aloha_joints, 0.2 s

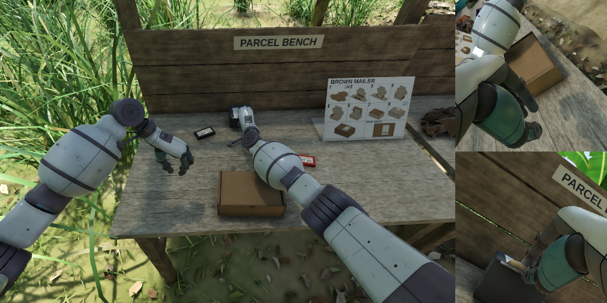R joints 54 8 -50 40 -85 -24 128, 1009 -71 93, 78 5 -62, 62 3 79, 0, tips 22 50 152, 31 65 155, 6 67 154. L joints 41 38 -31 99 78 -88 -55, 607 181 169, 1 4 -100, 1 100 4, 17, tips 21 -39 153, 30 -77 155, 6 -77 155. Torso joints 564. Base. Head 0 46. Camera 117 0 765, 70 0 -72, 0 -100 0
[0.720, 0.655, -0.546, 1.719, 1.365, -1.537, -0.967, 0.15, 0.021, -0.039, 0.153, 0.030, -0.077, 0.155, 0.006, -0.077, 0.155, 0.950, 0.141, -0.865, 0.702, -1.481, -0.419, 2.227, 0.00, 0.022, 0.050, 0.152, 0.031, 0.065, 0.155, 0.006, 0.067, 0.154, 0.564, 0.000, 0.000, 0.000, 0.000, 0.799]

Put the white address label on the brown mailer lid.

[0.720, 0.654, -0.547, 1.719, 1.365, -1.537, -0.967, 0.15, 0.022, -0.039, 0.153, 0.030, -0.077, 0.155, 0.006, -0.077, 0.155, 0.914, 0.164, -0.803, 0.807, -1.367, -0.394, 2.050, 0.00, 0.023, 0.060, 0.148, 0.030, 0.053, 0.150, 0.006, 0.064, 0.152, 0.564, 0.000, 0.000, 0.000, -0.002, 0.799]
